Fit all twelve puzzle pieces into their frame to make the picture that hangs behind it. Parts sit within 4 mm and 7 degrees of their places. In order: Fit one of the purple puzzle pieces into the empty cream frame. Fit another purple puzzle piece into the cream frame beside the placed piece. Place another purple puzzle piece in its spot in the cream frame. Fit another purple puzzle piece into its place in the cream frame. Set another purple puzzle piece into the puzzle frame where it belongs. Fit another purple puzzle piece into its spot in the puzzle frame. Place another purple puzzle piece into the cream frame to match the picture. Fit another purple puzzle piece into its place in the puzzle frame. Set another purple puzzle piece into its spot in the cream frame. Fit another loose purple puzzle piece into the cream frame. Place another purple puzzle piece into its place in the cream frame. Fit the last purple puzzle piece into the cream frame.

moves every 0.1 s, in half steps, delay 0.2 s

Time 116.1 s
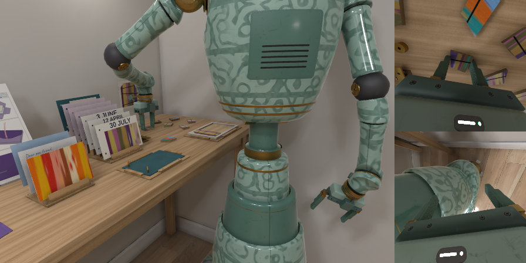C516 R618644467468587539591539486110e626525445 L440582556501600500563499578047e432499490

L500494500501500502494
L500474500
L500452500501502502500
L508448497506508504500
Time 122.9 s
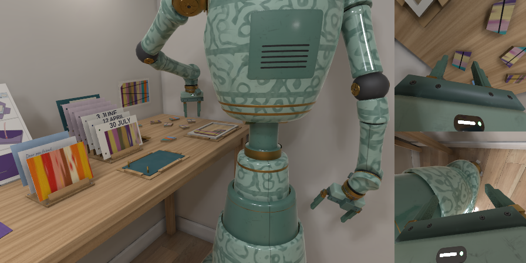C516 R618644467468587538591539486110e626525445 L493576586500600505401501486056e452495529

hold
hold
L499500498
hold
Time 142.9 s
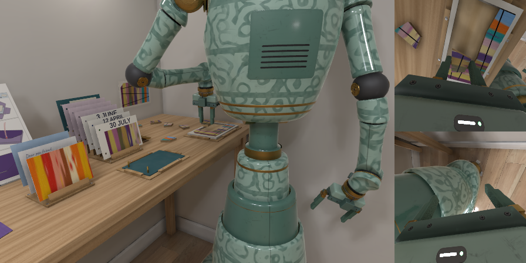C516 R618644467468587538591539486110e626525446 L513574537502600506585501447041e451516494

L504504499
hold
hold
hold
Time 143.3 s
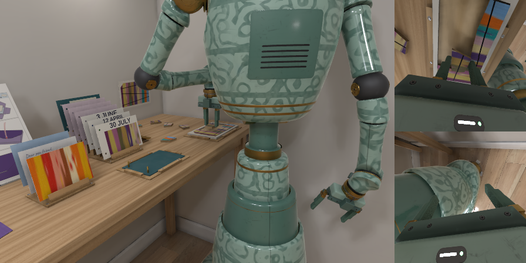C516 R618644467468587538591539486110e626525446 L515575537500600500583500444041e454518497

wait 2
L499506498
L499514498
L499518498
L499516498
L501508496
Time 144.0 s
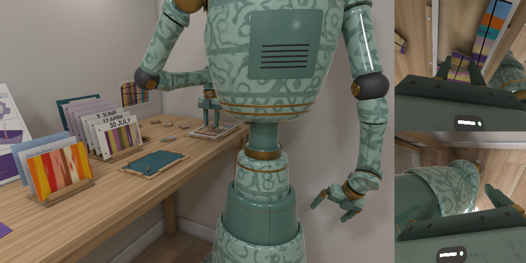C516 R618644467468587539591539486110e626525446 L515577537500600500583500444041e454518497

L501502491
hold
hold
hold
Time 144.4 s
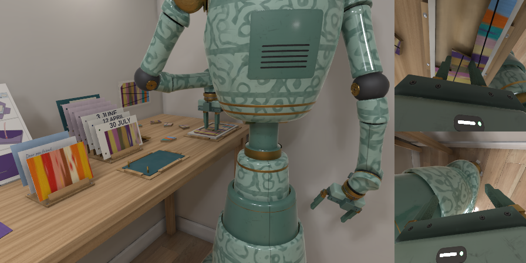C516 R618644467468587539591539486110e626525446 L515579535500600500583500444041e454519495

L499500498500500500510
L499498498500500500509
hold
hold
L500490500
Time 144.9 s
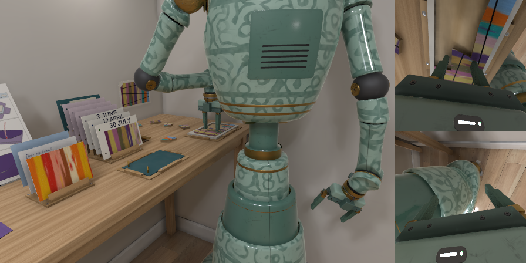C516 R618644467468587539591539486110e626525446 L515579535500600500583500444050e454518495

L500470500502502499500
L495462504508508497508
L487466511518520496500
L473478520529538498500
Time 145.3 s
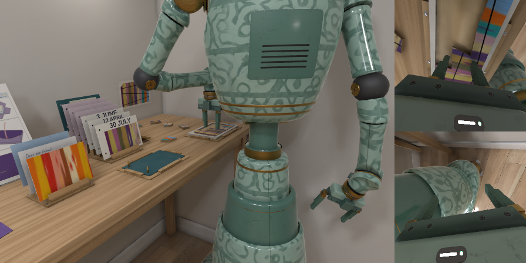C516 R618644467468587539591539486110e626525446 L515575535501600502582500443050e452517496

L459488527537558504500
L449494535541572513500
L444496539540578524500
L443498542532580531500
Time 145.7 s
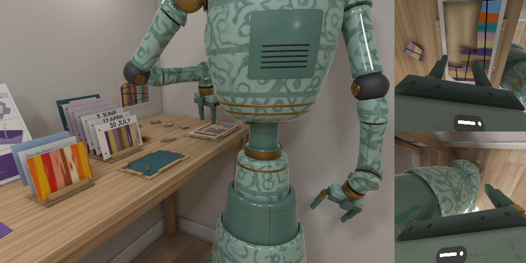C516 R618644467468587539591539486110e626525446 L508571540504597523559517421058e441509492

L444500539520578538500
L443500542509576543500
L443500542503574544500
L444498539498574543500
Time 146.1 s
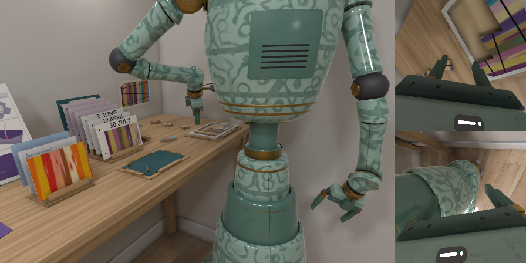C516 R618644467468587539591539486110e626525446 L495571549501591541499541409058e433499495

L444498539496574544500
L442500540492574543500
L442500540484576540500
L443502542475578532500
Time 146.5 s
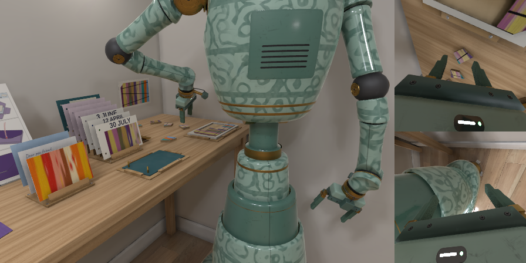C516 R618644467468587539591539486110e626525446 L483571558494591542439530426058e430491500

L443506542464580525500
L446512538459578517500
L451520534458572507500
L461524527461558499500
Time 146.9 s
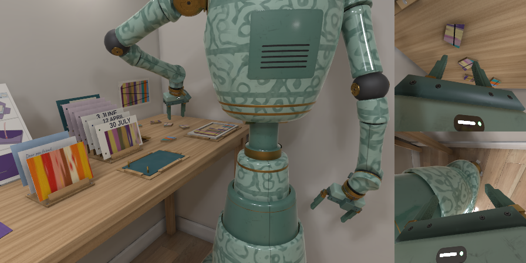C516 R618644467468587539591539486110e626525446 L470572567494596526404502471058e429485508

L478522514469538496500
L490516508482520496500
L498506501493506498500
hold
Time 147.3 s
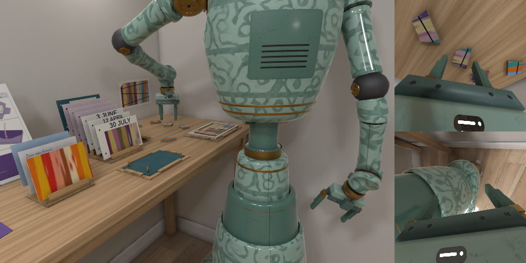C516 R618644467468587538591539486110e626525446 L463577572500600502400500507058e434486515

hold
L500500500
hold
hold
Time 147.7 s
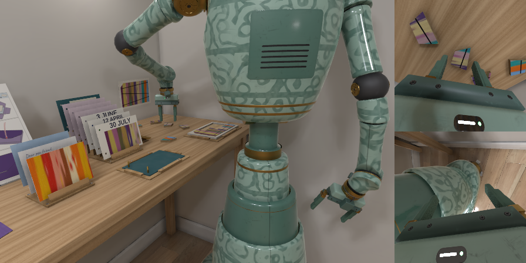C516 R618644467468587538591539486110e626525446 L463577572500600500400500508058e434486516

L500510500500500500494
L499520503
L499522503
L500518500
hold
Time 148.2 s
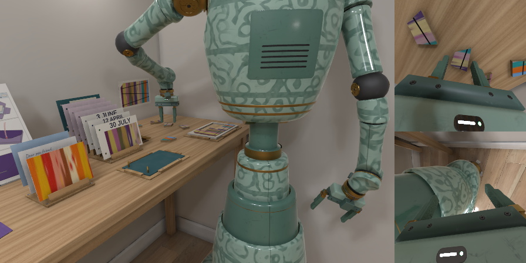C516 R618644467468587539591539486110e626525446 L463579572500600500400500508052e435488516

L500504500500500500484
hold
hold
hold
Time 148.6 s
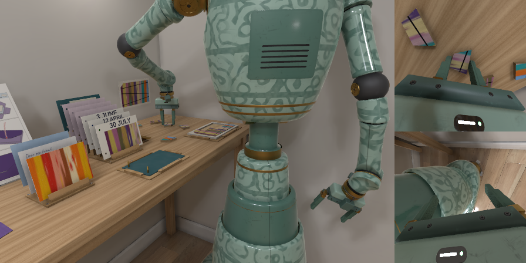C516 R618644467468587539591539486110e626525446 L463582572500600500400500508041e436489516

L500496500500500500495
L500476500
L500452500502498499500
L505446496510492503500
L513456493517484505500
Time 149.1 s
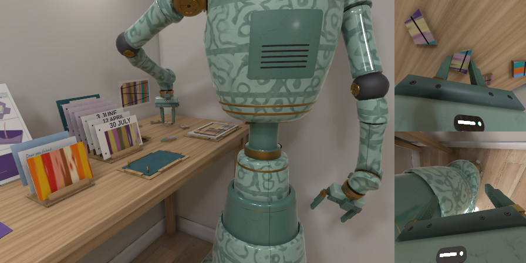C516 R618644467468587538591539486110e626525446 L463577573500600501400500508041e434486515

L531468487529462503500
L546478480538440499500
L558488473543426491500
L567494472544422480500
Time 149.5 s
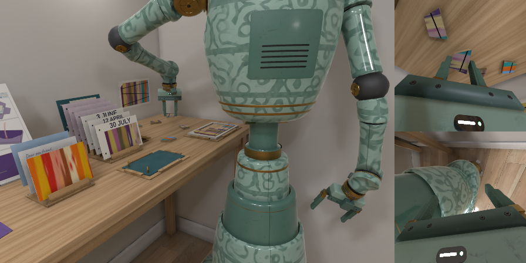C516 R618644467468587538591539486110e626525446 L468570570496599517401498487041e430483511

L568498471534420471500
L566500470525420463500
L566500470515420459500
L566498470507422455500
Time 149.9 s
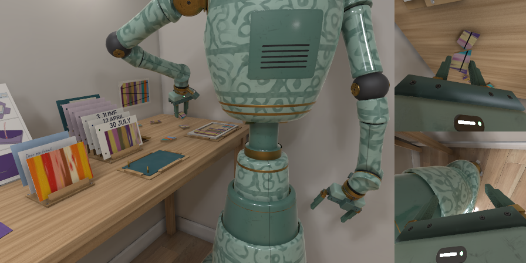C516 R618644467468587539591539486110e626525446 L483569563495591541431527432041e431491503

L567500472500424453500e520538491
L568500471498422452500e524540489
L566500470491424457500
L565500468483424459500
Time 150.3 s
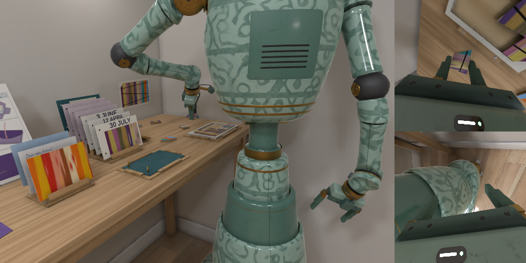C516 R618644467468587538591539486110e626525445 L498569557502591542492542410041e435500500

L566504470471420466500
L564510471461420474500
L561518474458424483500
L553526477459432493500
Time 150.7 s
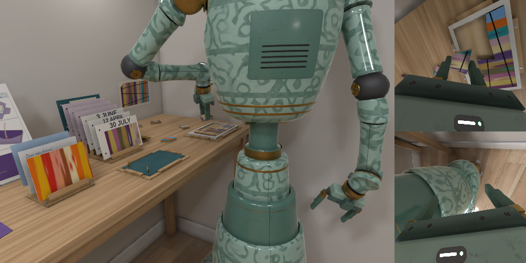C516 R618644467468587539591539486110e626525445 L510569551505596529546523415041e442508500

L538524482466452501500
L522520490477474506500
L508512497489488504500
L500504500496496501500
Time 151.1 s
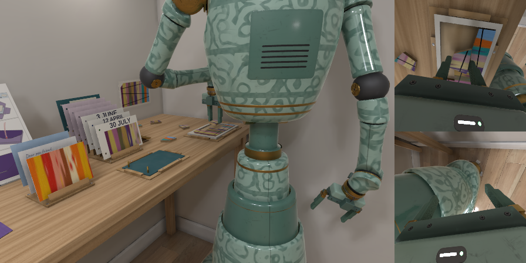C516 R618644467468587538591539486110e626525445 L521575547501600502580500440041e459518506

hold
hold
hold
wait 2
L499508498
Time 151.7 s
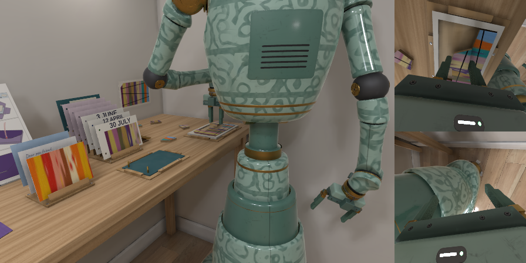C516 R618644467468587538591539486110e626525445 L521575547500600500581500441041e460518506

L499516498
L502516499500498500500
L501514497
L501508491
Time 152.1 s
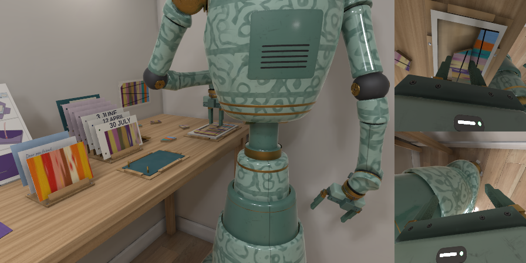C516 R618644467468587539591539486110e626525445 L521578546500600500581500442041e461519506

L501502485
hold
L501500496
hold
